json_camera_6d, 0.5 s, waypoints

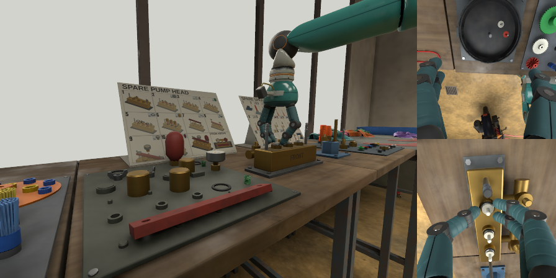R 185 -1 483, -2 99 13, -57 -12 82, 19, tips 0 -18 146, 12 18 147, -12 17 147. L -577 -53 -113, 0 100 10, 82 -6 56, 126, tips 0 75 145, 12 -74 147, -12 -74 147. Base. Head -34 6. Camera 128, 0 -99 -10
{"right": {"position": [0.185, -0.001, 0.483], "rotation": [-0.825, 0.055, -0.563, -0.565, -0.116, 0.817], "gripper": 0.019, "thumb": [0.000, -0.018, 0.146], "index": [0.012, 0.018, 0.147], "middle": [-0.012, 0.017, 0.147]}, "left": {"position": [-0.577, -0.053, -0.113], "rotation": [-0.566, -0.082, 0.820, 0.824, -0.056, 0.563], "gripper": 0.126, "thumb": [0.000, 0.075, 0.145], "index": [0.012, -0.074, 0.147], "middle": [-0.012, -0.074, 0.147]}, "base": [0.000, 0.000, 0.000], "head": [-0.601, 0.101]}

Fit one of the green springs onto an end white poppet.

{"right": {"position": [0.180, -0.060, 0.471], "rotation": [-0.750, 0.065, -0.658, -0.660, -0.110, 0.743], "gripper": 0.019, "thumb": [0.000, -0.019, 0.146], "index": [0.012, 0.017, 0.146], "middle": [-0.012, 0.017, 0.147]}, "left": {"position": [-0.577, -0.053, -0.113], "rotation": [-0.566, -0.082, 0.820, 0.824, -0.056, 0.563], "gripper": 0.126, "thumb": [0.000, 0.075, 0.145], "index": [0.012, -0.074, 0.147], "middle": [-0.012, -0.074, 0.147]}, "base": [0.000, 0.000, 0.000], "head": [-0.601, 0.101]}
